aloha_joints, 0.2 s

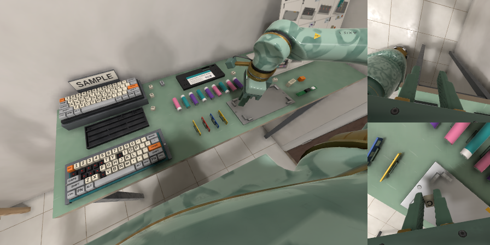R joints 117 83 -112 132 -126 100 -34, 378 -353 58, 1 -2 -100, 80 -61 2, 17. L joints -20 74 48 127 142 -140 -9, 340 452 121, 0 0 -100, 100 1 0, 30. Torso joints 224. Base. Head -24 60. Camera 178 -27 441, 46 -20 -87, -40 -92 0
[-0.344, 1.290, 0.837, 2.225, 2.472, -2.449, -0.149, 0.27, 2.040, 1.446, -1.959, 2.311, -2.203, 1.737, -0.587, 0.15, 0.224, 0.000, 0.000, 0.000, -0.414, 1.050]

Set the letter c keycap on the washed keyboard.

[-0.344, 1.289, 0.839, 2.225, 2.473, -2.450, -0.149, 0.27, 2.067, 1.236, -2.012, 2.386, -2.153, 1.645, -0.570, 0.11, 0.224, 0.000, 0.000, 0.000, -0.413, 1.048]
